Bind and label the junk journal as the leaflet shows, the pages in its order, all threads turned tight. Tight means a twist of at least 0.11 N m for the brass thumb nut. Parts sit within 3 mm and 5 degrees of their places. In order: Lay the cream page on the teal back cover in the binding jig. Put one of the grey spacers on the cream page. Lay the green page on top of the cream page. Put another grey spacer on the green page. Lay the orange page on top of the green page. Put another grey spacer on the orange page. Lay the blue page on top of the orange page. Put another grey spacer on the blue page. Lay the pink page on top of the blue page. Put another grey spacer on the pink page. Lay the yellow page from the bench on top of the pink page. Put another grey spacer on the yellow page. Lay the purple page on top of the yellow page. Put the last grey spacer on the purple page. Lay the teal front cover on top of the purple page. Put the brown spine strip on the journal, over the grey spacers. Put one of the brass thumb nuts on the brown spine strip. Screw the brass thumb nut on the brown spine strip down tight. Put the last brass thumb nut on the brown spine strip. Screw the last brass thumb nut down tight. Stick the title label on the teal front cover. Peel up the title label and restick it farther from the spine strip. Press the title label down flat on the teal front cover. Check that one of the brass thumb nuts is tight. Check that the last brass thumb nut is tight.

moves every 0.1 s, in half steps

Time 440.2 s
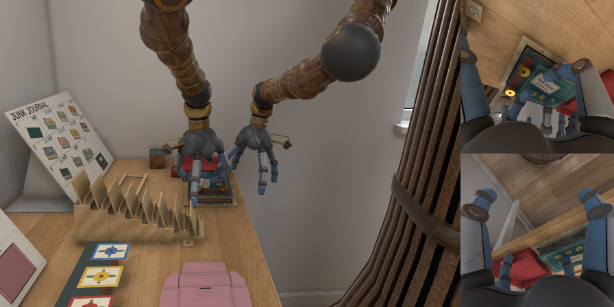C517 R520598502487599495408486463195t500390679i610500679m500610679r390500679e558495412 L485594475509599511401508509037t500528662i649500655m500471663r356500660e476471378

L502502501503498508500i502500498
L502502501504500506500i501500498
L502500501504500506500i500499499
L502500501504500506500i498499501
L504500502502498505500i497500503
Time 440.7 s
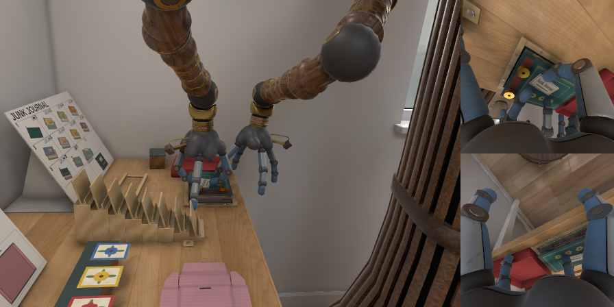C517 R519598502487599495408486463195t500390679i610500679m500610679r390500679e558495412 L484595475502599513400501509037t500528662i647500656m500471663r356500660e476471377

Rm499490503
L503500504502500501500
hold
hold
Rm500490503 L502504501
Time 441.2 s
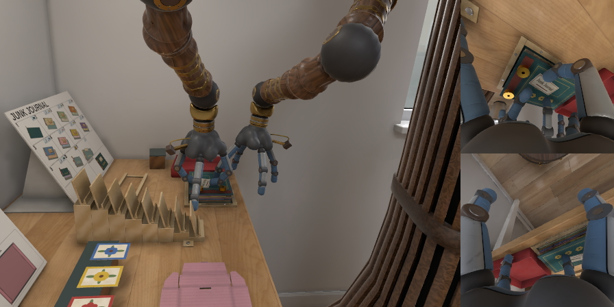C517 R519598502487599495408486463195t500390679i610500679m500610679r390500679e558495412 L484595475501599514400500508037t500528662i646500657m500471663r356500660e476471377

L499508502
L501508503
L501506503
L502506501
L502506501
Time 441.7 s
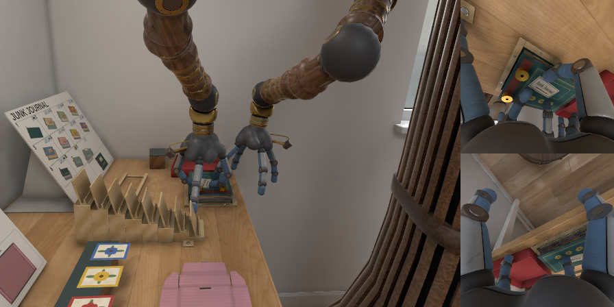C517 R519598502487599495408486463195t500390679i610500679m500610678r390500679e558495412 L484597475501599514400500508037t500528662i646500657m500472662r356500660e476472377

L502504501
Rm500490504 L502504501t500500501m500500501
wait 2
Lt500500501m500500501r498500498
Lt500499500i498500502m500502499r499500499
Lt500497498i494500505m500505497r503500502
Li492500506r507500505
Rm500489504 Li492500506m500504498r508500506
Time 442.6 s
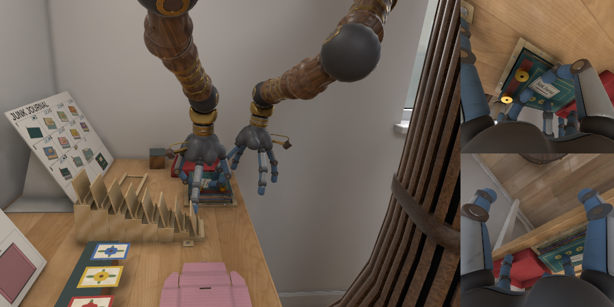C517 R519598502487599495408486463195t500390679i610500679m500610679r390500679e558495412 L484598475501599514400500508031t500525660i641500661m500475660r363500665e476473378

Li492500506r505500504
Li492500505r502500501
Li492500505
Lt500499500i492500505r501500500
Li493500504r505500503
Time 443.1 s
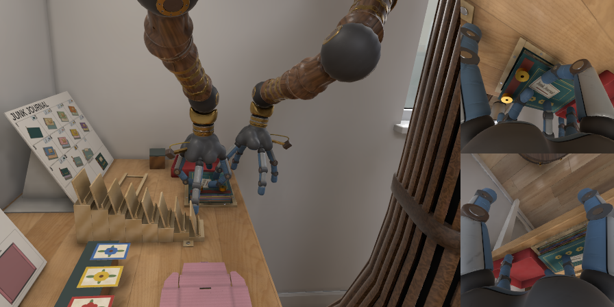C517 R519598502487599495408486463195t500390679i610500679m500610679r390500679e558495412 L484598475501599514400500508030t500525660i629500669m500475660r370500670e477473378

Li493500504m500503499r507500504
Li493500504r507500504
Rm500488504 L502502501
Li495500503r504500502
L502506501i495500503
